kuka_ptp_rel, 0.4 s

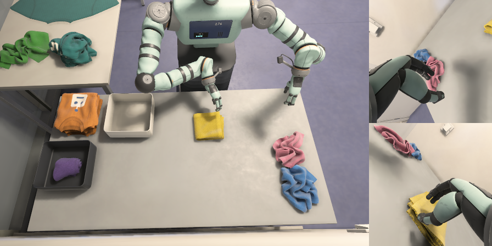R joints 85 31 -92 131 50 -118 143, 405 30 827, 31 10 -95, 90 30 32, 34, tips 12 16 104, 18 63 105, 3 63 105. L joints 35 61 8 130 113 -135 87, 446 311 961, -9 0 -100, -99 9 9, 39, tips 13 -14 104, 18 -65 105, 3 -65 105. Torso joints 175. Base. Camera 948 -107 1797, -42 -2 -91, 2 100 -3

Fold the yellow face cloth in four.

R: PTP_REL {A1 3.89, A2 6.27, A3 2.28, A4 4.29, A5 4.71, A6 6.86, A7 -5.11}
R: GRIP(42.5)
R: SET_thumb({thumb_x -0.1, thumb_y -2.3, thumb_z 0.0})
R: SET_index({index_x 0.0, index_y 2.7, index_z 0.2})
R: SET_middle({middle_x 0.0, middle_y 2.6, middle_z 0.2})
L: PTP_REL {A1 0.08, A2 0.16, A3 0.05, A4 0.01, A5 0.17, A6 0.02, A7 0.07}
L: GRIP(38.9)
